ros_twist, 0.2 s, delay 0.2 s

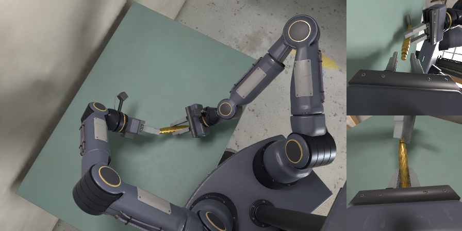R 381 53 67, 34 75 -56, 91 -41 0, 22. L 417 124 107, -54 -56 -63, -56 -31 77, 31. Base. Camera 216 189 1212, 18 -14 -97, -61 -79 0

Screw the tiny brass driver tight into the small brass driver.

right_twist: {linear: {x: -0.001, y: 0.002, z: 0.000}, angular: {x: 0.00, y: 0.00, z: 0.00}}
right_gripper: {position: 0.000}
left_twist: {linear: {x: -0.001, y: 0.008, z: -0.003}, angular: {x: 0.16, y: 1.06, z: 1.13}}
left_gripper: {position: 0.031}
cmd_vel: {linear: {x: 0.000, y: 0.000}, angular: {z: 0.00}}
